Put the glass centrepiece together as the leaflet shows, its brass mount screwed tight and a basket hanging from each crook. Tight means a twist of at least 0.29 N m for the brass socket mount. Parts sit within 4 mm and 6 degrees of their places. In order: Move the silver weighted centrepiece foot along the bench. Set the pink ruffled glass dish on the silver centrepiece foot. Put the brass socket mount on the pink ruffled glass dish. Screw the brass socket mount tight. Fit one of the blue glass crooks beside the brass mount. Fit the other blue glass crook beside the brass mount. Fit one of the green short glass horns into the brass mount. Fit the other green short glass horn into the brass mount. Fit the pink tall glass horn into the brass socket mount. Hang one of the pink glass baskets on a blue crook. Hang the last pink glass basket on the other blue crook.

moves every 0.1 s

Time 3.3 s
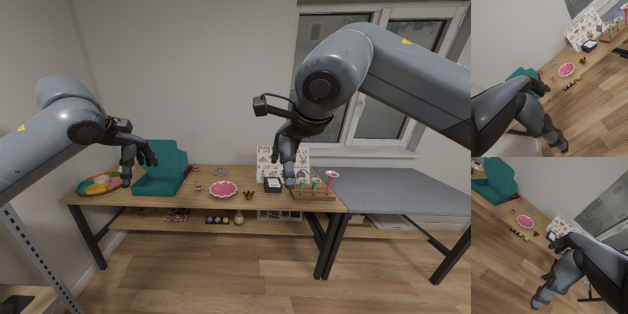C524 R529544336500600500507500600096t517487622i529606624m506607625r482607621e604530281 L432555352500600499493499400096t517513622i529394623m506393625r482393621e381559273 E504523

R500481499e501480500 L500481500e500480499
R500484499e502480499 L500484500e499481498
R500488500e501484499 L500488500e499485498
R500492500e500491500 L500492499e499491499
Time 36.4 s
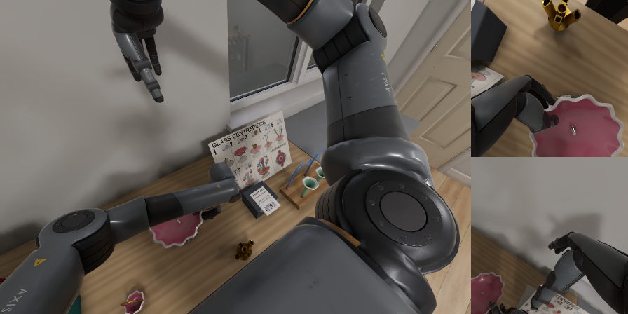C548 R457537334500600500444500583096t517487622i529606623m506607625r482607621e550521337 L464659317418554479446416497021t517471624i525434624m506434624r487459564e430580272 E466548

L507491502501500500500r500501503
L513483504501499500500
L517474504r500500501
L517468504
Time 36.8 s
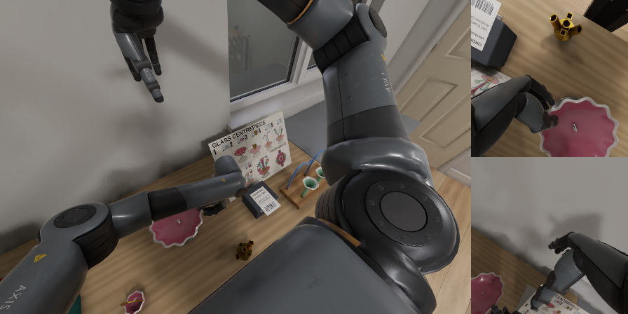C548 R457537334500600500444500583096t517487622i529606623m506607625r482607621e550521337 L469650319419554479446416495020t517472624i525435625m506435624r487460566e432578274 E466548

L512471503e502487505
L506479501e500488504
L502489500
hold
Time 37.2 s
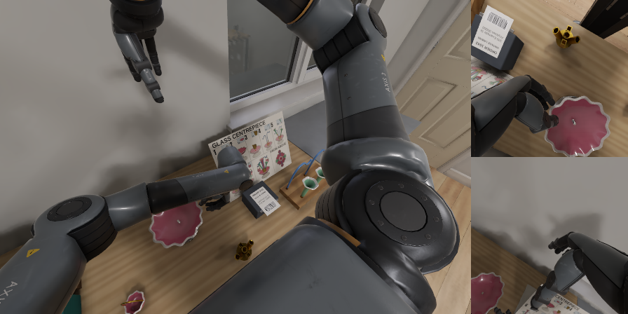C548 R457537334500600500444500583096t517487622i529606623m506607625r482607621e550521337 L472643319419554479446416495020t517472624i525435625m506435624r487460567e432573276 E466548

hold
hold
Lt500502501i500497501m500501500
Lt500511502i501487503m500509494
Lt500525502i503473502m500518476
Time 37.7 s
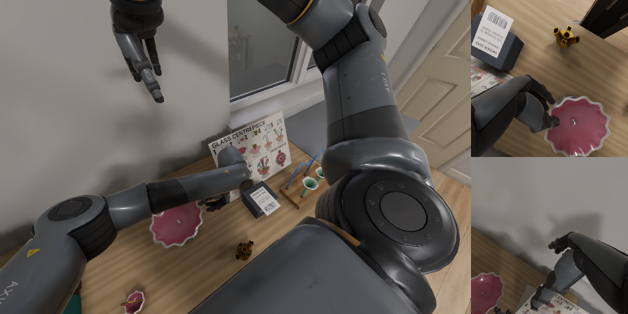C548 R457537334500600500444500583096t517487622i529606623m506607625r482607621e550521337 L472643319419554478446416495027t517478625i526427627m506441621r487460567e433573276 E466548

Lt500534499i503468499m500521463
Lt500531496i502473496m500511460
L500500500
Lm500499488
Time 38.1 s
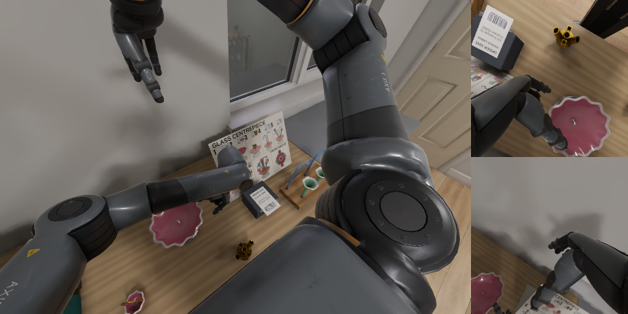C548 R457537334500600500444500583096t517487622i529606623m506607625r482607621e550521337 L472643319419554478446416495068t517511622i529396624m506456577r487460567e433573275 E466548

Lm500500496
hold
hold
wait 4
L506498494501504495500t500490502i499504501
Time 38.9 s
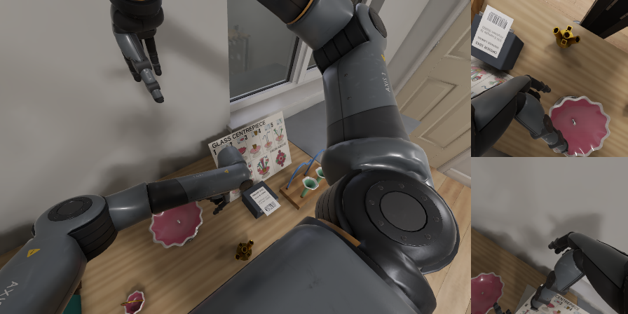C548 R457537334500600500444500583096t517487622i529606623m506607625r482607621e550521337 L472643319419555479445417496070t516513622i529396624m506456575r487460567e433573275 E466548

L513497487502509489500t500489502i499510501
L520495479503515483500i499511500
L525495473503519478500t500495500i499508499
L528496470501521475500t500496500i500501499
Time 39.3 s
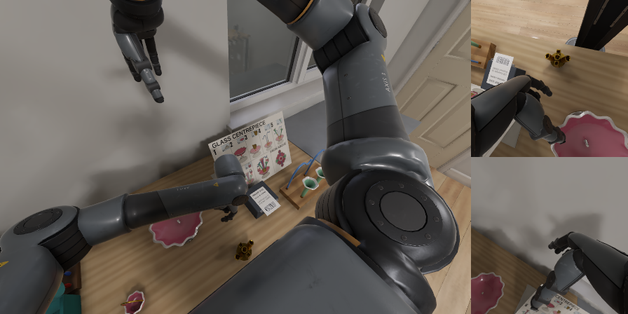C548 R457537334500600500444500583096t517487622i529606623m506607625r482607621e550521337 L483642310435576500424435509052t517501624i528408625m506456575r487460567e422576271 E466548

L530497470498522474500i500501500
L530499470496523473500t500496501i499505501m500500499
L530502471494523474500t500499500i500501500m500499500
L529506472491523475500m500499500
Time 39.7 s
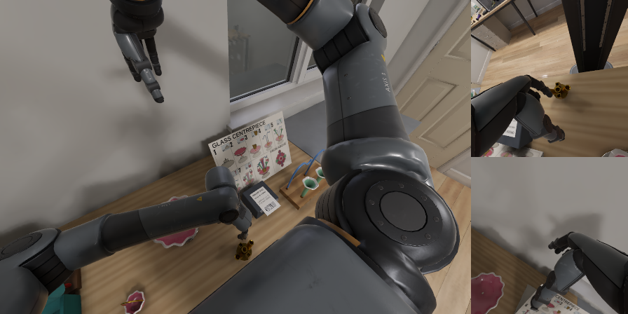C548 R457537334500600500444500583096t517487622i529606623m506607625r482607621e550521337 L497643297472596511414470541048t517498624i527411625m506456575r487460567e414583263 E466548

L527510475490521477500m500500501
L523515479490517481500
L518519485492513486500
L510521492495508493500
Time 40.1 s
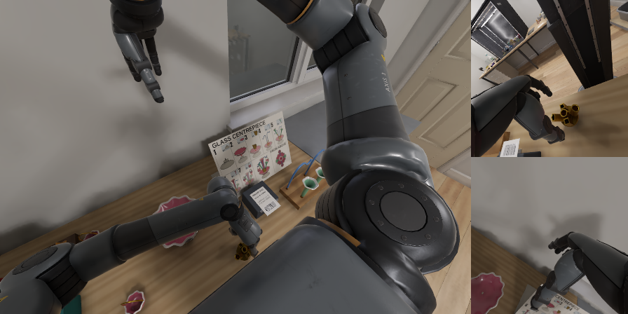C548 R457537334500600500444500583096t517487622i529606623m506607625r482607621e550521337 L507650289499600501422499563049t517498624i528409625m506456575r487460567e417591259 E466548

L504521497498503497500
L501513499
hold
hold
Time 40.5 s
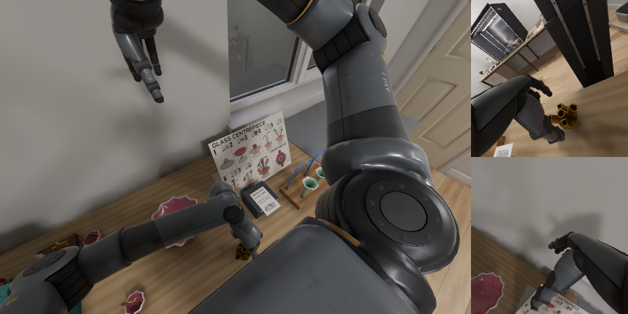C548 R457537334500600500444500583096t517487622i529606623m506607625r482607621e550521337 L508654288501600500423500564049t517498624i528409625m506456575r487460567e419594258 E466548

hold
hold
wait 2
L499500501
hold
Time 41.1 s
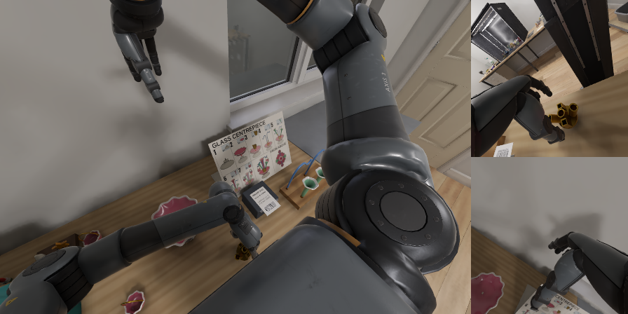C548 R457537334500600500444500583096t517487622i529606623m506607625r482607621e550521337 L508654289501600500423500564049t517498624i528409625m506456575r487460567e419594258 E466548

hold
hold
L502508498
L503516496499501501500
L502520496
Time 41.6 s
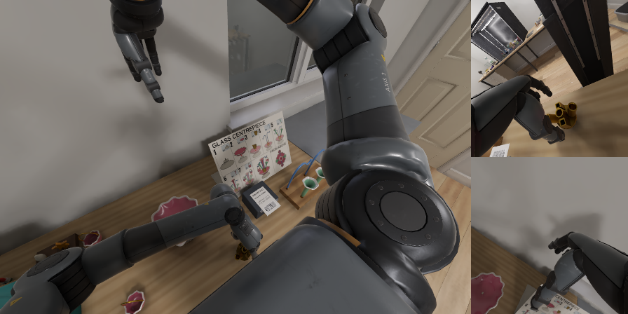C548 R457537334500600500444500583096t517487622i529606623m506607625r482607621e550521337 L509658288500600500423500564049t517498624i528409625m506456575r487460567e420595258 E466548

L500521499500500500500
L500520500
L500517500
L500510500
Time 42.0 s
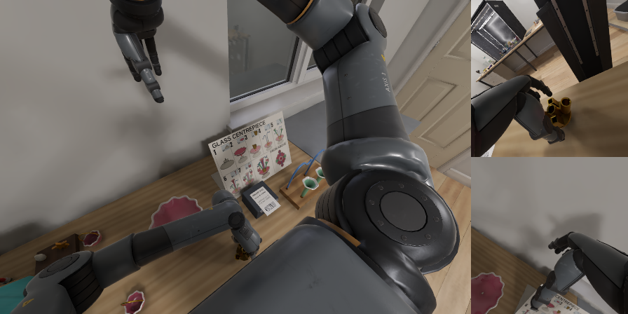C548 R457537334500600500444500583096t517487622i529606623m506607625r482607621e550521337 L509666288500600499423500564049t517498624i528409625m506456575r487460567e422597257 E466548

hold
hold
Lt500498500i500503500
Lt500496500i499506500
hold
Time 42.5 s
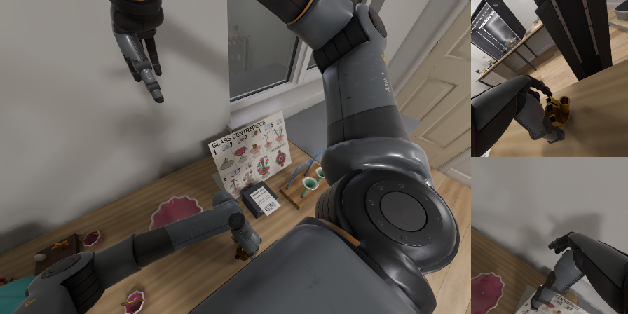C548 R457537334500600500444500583096t517487622i529606623m506607625r482607621e550521337 L509667288500600500423500564047t517497624i527412625m506456575r487460567e423598257 E466548

Lt500496500i500505500
Lt500496500i500505500
Li500505500
Lt500497500i500505500
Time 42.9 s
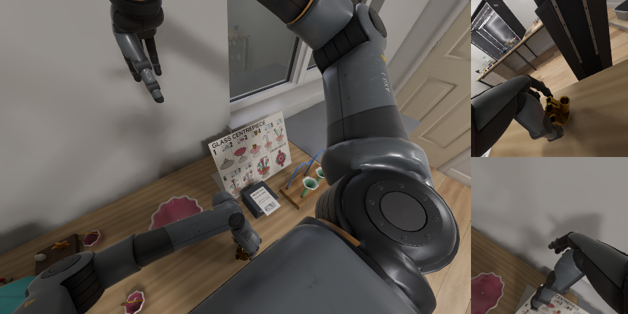C548 R457537334500600500444500583096t517487622i529606623m506607625r482607621e550521337 L509667288500600500423500564039t517492624i527418625m506456575r487460567e423598257 E466548

Li500505500
Lt500498500i500505500
Lt500497500i500499500
Lt500497500i500499500
Lt500495500i499507499m500500499
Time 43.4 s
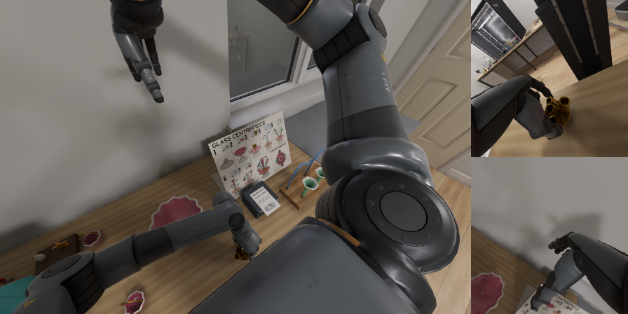C548 R457537334500600500444500583096t517487622i529606623m506607625r482607621e550521337 L509667288500600500423500564035t517490624i527420625m506456575r487460567e423598257 E466548

Lt501481498i498522496m500500497r500500498
Lt502467493i497534490r500500497
L500498499t503463491i497536488m500500497
L500490500t505461490i497537487m500500497r500500497
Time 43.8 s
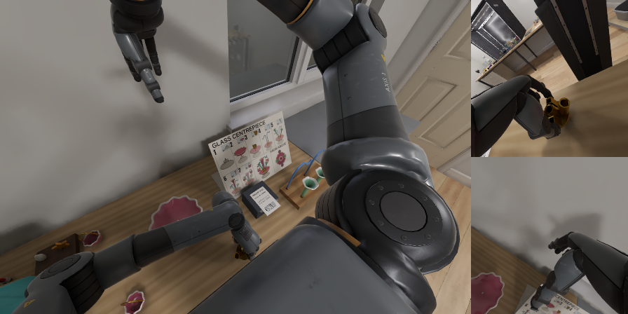C548 R457537334500600500444500583096t517487622i529606623m506607625r482607621e550521337 L508667287500600499423500564031t513487623i526424625m506456572r487460564e422598257 E466548

L500480500m500500497r500500497
L500476500t508462490m500500497
L500477500t509462490m500500497r500500497
L500486500
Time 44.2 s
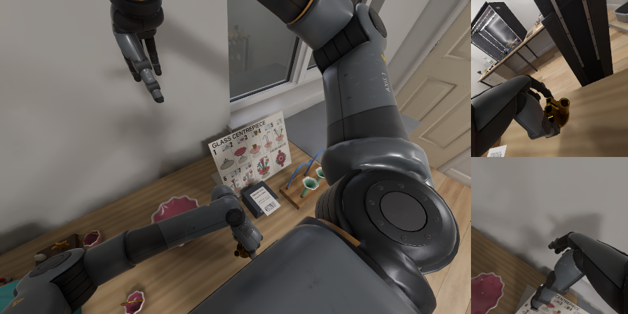C548 R457537334500600500444500583096t517487622i529606623m506607625r482607621e550521337 L509657288500600500423500564031t513487624i526423625m506456568r487460560e420595258 E466548

L500495500i497538486m500500497r500500497
hold
Lm500500497r500499498
hold
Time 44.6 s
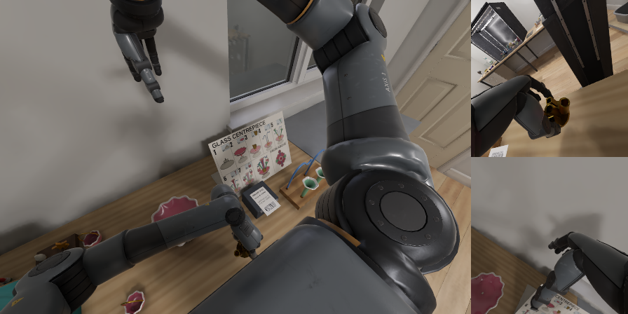C548 R457537334500600500444500583096t517487622i529606623m506607625r482607621e550521337 L509657288500600500423500564031t514487624i526423625m506456565r487459558e420595258 E466548

R500495499e500496500 L500494499e499493502
R500487499e500488500 L500487499t509462490m500499499r500499499e499485502
R500480499e500481500 L500480500e500480501
R500475499e499477500 L500474500e499477501
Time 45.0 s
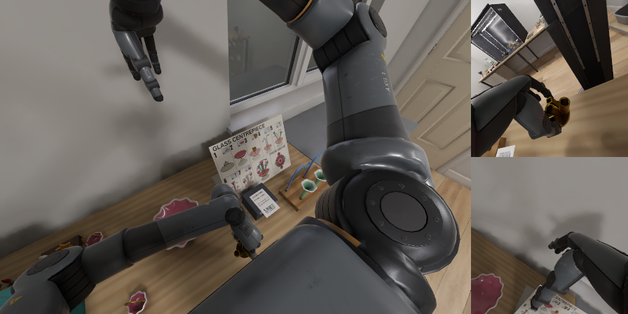C548 R457536334500600500444500583096t517487622i529606623m506607625r482607621e550522337 L509656288500600500423500564032t516487624i526423625m506455564r487458557e419595258 E466548

R500474499e499477499 L500473499e499477501
R500476500e499478500 L500476500e499479500
R500479500e500480500 L500478500e500479500
R500482500e500481500 L500480500e500480500
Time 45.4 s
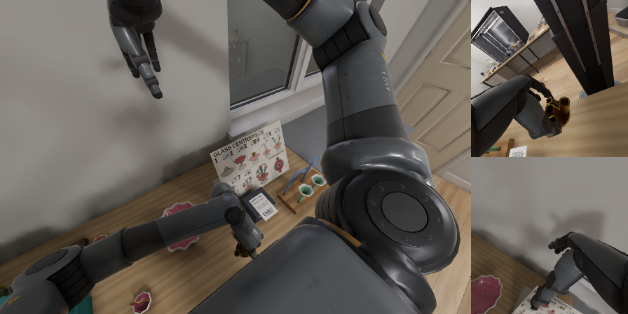C548 R457535334500600500444500583096t517487622i529606623m506607625r482607621e550522337 L509655288500600500423500564032t516487624i526423625m506455564r487458557e419595259 E466548

R500484500e501481500 L500483500e501481500
R500490499e502485501 L500490499e502485499
hold
L500499500
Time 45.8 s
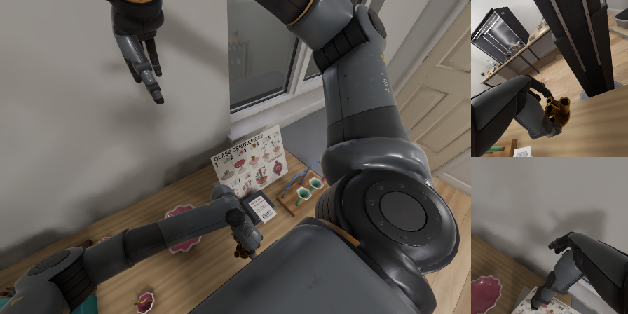C548 R457537334500600500444500583096t517487622i529606623m506607625r482607621e550521337 L508658288500600500423500564032t516487624i526423625m506455564r487458557e420594258 E466548

hold
hold
R500499500
E508500
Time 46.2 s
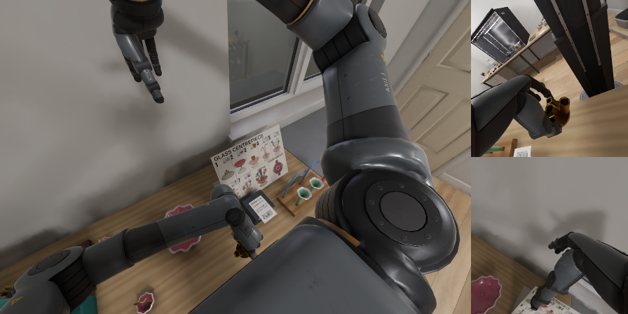C548 R457537334500600500445500583096t517487622i529606623m506607625r482607621e550521337 L509657287500600499424500564032t516487624i526423625m506455564r487458557e420594258 E466548

E532500
E561500
E582500
E582500
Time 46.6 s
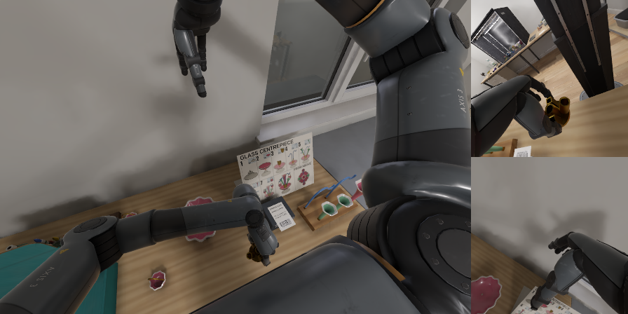C548 R484537342500600500467500594096t517487622i529606623m506607625r482607621e575521321 L522657284500600500442500582032t516487624i526423625m506455564r487458557e429594278 E481548

E560500
hold
hold
hold
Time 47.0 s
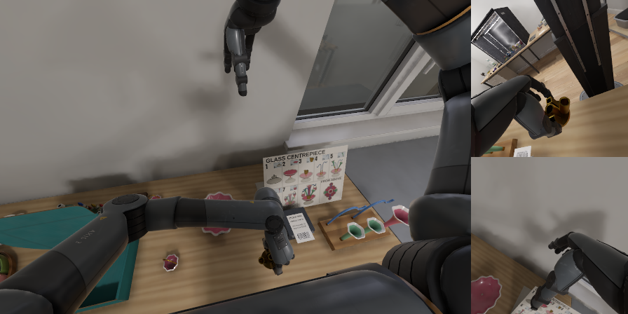C548 R502537343500600500483500598096t517487622i529606623m506607625r482607621e588521308 L530657279500600500456500590032t516487624i526423625m506455564r487458557e437594288 E490548

hold
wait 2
L502490505500499500500
L504482514500498500500
L506478529500495500500
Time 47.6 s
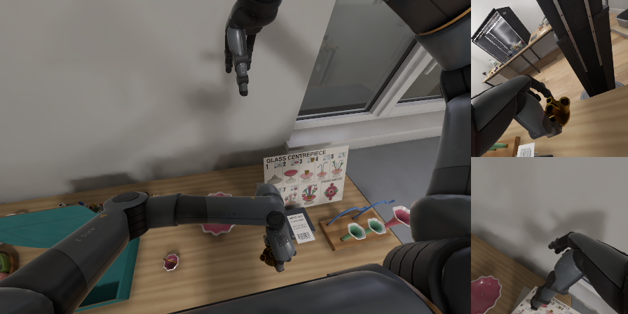C548 R502537343500600500483500599096t517487622i529606623m506607625r482607621e588521308 L531654282500600500455500589032t516487624i526423625m506455564r487458557e438593290 E490548

L507477544500492500500
L505478553500490501500
L500480557500488501500
L491483558500486500500
